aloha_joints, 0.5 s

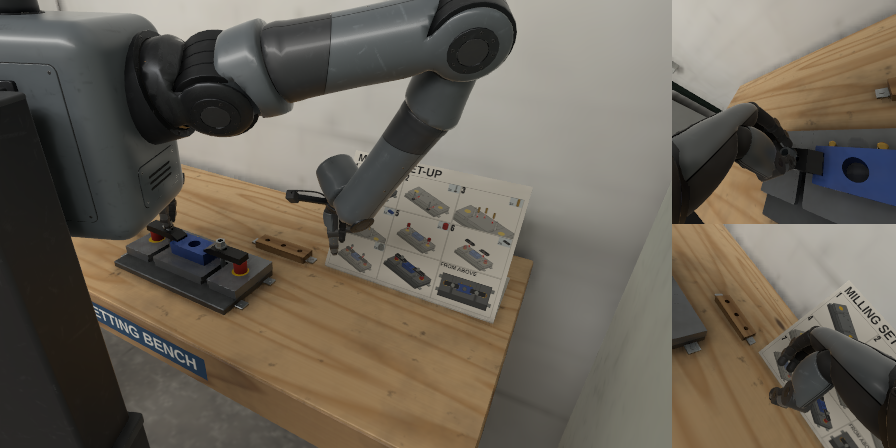R joints 32 110 -95 134 -23 -29 118, 361 -341 140, 0 0 -100, 100 0 0, 35, tips 17 21 123, 26 72 124, 6 72 124, -13 40 66. L joints 22 42 -68 120 -2 -86 91, 451 88 111, 1 0 -100, -97 -24 -1, 11, tips 17 -33 123, 25 -60 124, 6 -60 125, -14 -43 56. Torso joints 857. Base. Camera -446 -421 637, 87 9 -49, 11 -99 2
[0.381, 0.740, -1.179, 2.094, -0.041, -1.503, 1.588, 0.11, 0.017, -0.033, 0.123, 0.025, -0.060, 0.124, 0.006, -0.060, 0.125, -0.014, -0.043, 0.056, 0.558, 1.923, -1.658, 2.333, -0.402, -0.505, 2.059, 0.36, 0.017, 0.021, 0.123, 0.026, 0.072, 0.124, 0.006, 0.072, 0.124, -0.013, 0.040, 0.066, 0.857, 0.000, 0.000, 0.000]

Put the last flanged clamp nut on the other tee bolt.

[0.528, 1.072, -1.278, 2.158, 0.262, -0.798, 0.951, 0.00, 0.019, -0.057, 0.114, 0.024, -0.048, 0.120, 0.006, -0.047, 0.119, -0.013, -0.042, 0.056, 0.558, 1.920, -1.658, 2.330, -0.400, -0.504, 2.058, 0.36, 0.017, 0.021, 0.123, 0.026, 0.072, 0.124, 0.006, 0.073, 0.124, -0.013, 0.040, 0.066, 0.858, 0.000, 0.000, 0.000]
